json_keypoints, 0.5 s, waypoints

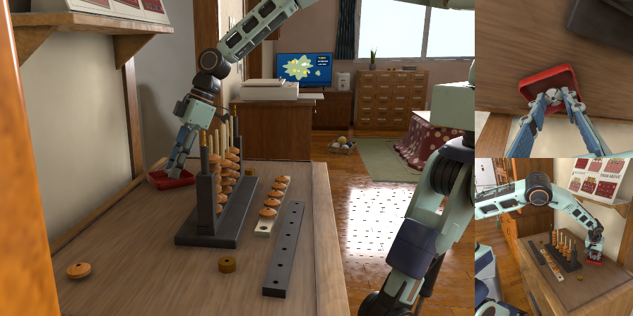R 479 -539 47, 42 -7 -90, 16 99 0, 33. Base. Camera 846 346 339, -51 -81 -27, -84 54 -2
{"arm": {"points": [428.3, -530.7, 155.3, 474.8, -564.9, 46.8, 483.3, -513.1, 46.8]}, "base": [0.0, 0.0, 0.000]}

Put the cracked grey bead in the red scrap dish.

{"arm": {"points": [427.0, -529.8, 145.1, 472.7, -572.1, 37.2, 483.5, -505.5, 36.7]}, "base": [-0.1, -0.1, 0.000]}
